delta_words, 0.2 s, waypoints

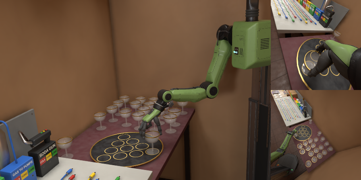R 39 665 1425, 4 99 -16, -96 0 -29, 82, tips 16 -1 126, 24 98 126, 6 95 125, -10 43 56. Base. Camera 774, -2 28 96, 100 8 0

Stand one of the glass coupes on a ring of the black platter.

R right 0 close 1t500501500i500500500m500501500r500499500 B500500500
